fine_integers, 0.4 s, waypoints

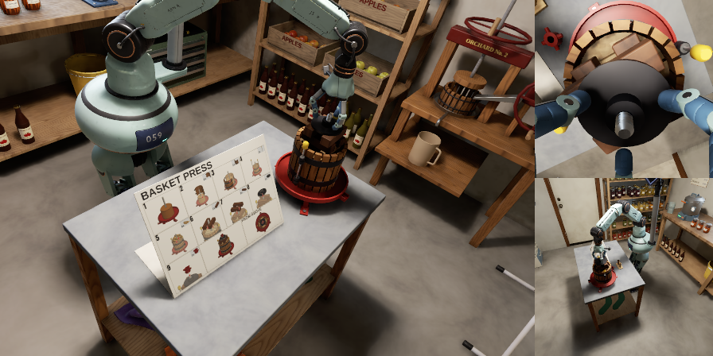R 529 332 1039, 0 0 -100, 87 50 0, 70, tips 0 -42 146, 37 22 147, -38 22 147. Base. Camera 960 -598 1634, -41 63 -66, 75 65 15
52944,33228,103901,-15679,-27194,-25,6965,0,-4179,14641,3695,2166,14676,-3799,2189,14716,0,0,0

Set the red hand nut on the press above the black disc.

52316,32514,108985,-15679,-27193,-36,6813,0,-4161,14640,3637,2155,14674,-3677,2077,14709,-7,8,0
